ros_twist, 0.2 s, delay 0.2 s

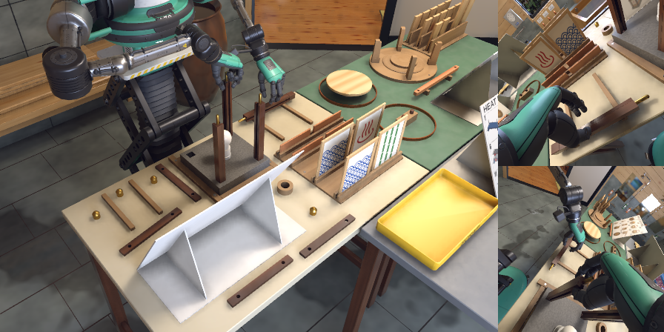R 311 61 235, -2 1 -100, 0 100 1, 16, tips 16 35 124, 23 66 125, 4 66 124, -10 40 66, -21 39 59. L 266 285 72, 0 0 -100, -100 0 0, 27, tips 15 -26 124, 24 -68 126, 6 -68 125, -10 -40 66, -22 -39 59. Base. Camera 1241 -667 980, -55 49 -67, 66 75 1

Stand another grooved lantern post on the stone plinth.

right_twist: {linear: {x: -0.001, y: -0.002, z: 0.000}, angular: {x: 0.00, y: 0.00, z: 0.00}}
right_gripper: {position: 0.001}
right_thumb: {thumb_x: 0.000, thumb_y: 0.000, thumb_z: 0.000}
right_index: {index_x: 0.000, index_y: 0.000, index_z: 0.000}
right_middle: {middle_x: 0.000, middle_y: 0.000, middle_z: 0.000}
right_ring: {ring_x: 0.000, ring_y: 0.000, ring_z: 0.000}
right_little: {little_x: 0.000, little_y: 0.000, little_z: 0.000}
left_twist: {linear: {x: -0.020, y: 0.006, z: -0.060}, angular: {x: 0.00, y: 0.00, z: -0.07}}
left_gripper: {position: 0.027}
left_thumb: {thumb_x: 0.000, thumb_y: 0.000, thumb_z: 0.000}
left_index: {index_x: 0.000, index_y: 0.000, index_z: 0.000}
left_middle: {middle_x: 0.000, middle_y: 0.000, middle_z: 0.000}
left_ring: {ring_x: 0.000, ring_y: 0.000, ring_z: 0.000}
left_little: {little_x: 0.000, little_y: 0.000, little_z: 0.000}
cmd_vel: {linear: {x: 0.000, y: 0.000}, angular: {z: 0.00}}
